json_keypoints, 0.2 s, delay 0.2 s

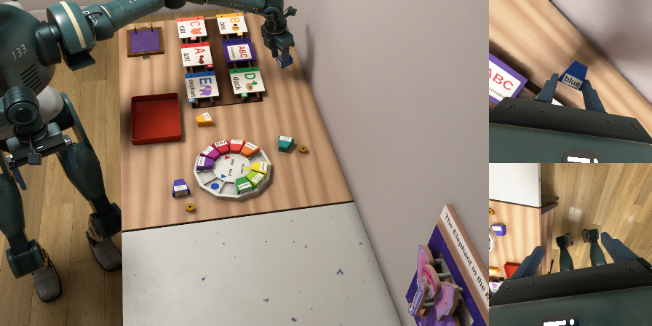R 417 2 227, 0 0 -100, 0 -100 0, 110. L 165 829 75, -3 20 -98, 100 9 -1, 46. Base. Camera 1372 -56 1173, -58 36 -73, 53 85 0
{"right": {"points": [416.5, 2.5, 347.1, 416.7, 67.5, 227.1, 416.5, -62.5, 227.2]}, "left": {"points": [169.1, 805.1, 192.0, 197.9, 832.5, 74.1, 132.2, 826.2, 75.0]}, "base": [0.0, 0.0, 0.000]}

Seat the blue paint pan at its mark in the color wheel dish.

{"right": {"points": [416.8, 2.4, 347.0, 416.9, 67.4, 227.0, 416.7, -62.6, 227.0]}, "left": {"points": [239.1, 713.1, 199.4, 262.7, 743.7, 81.6, 201.7, 731.3, 82.6]}}
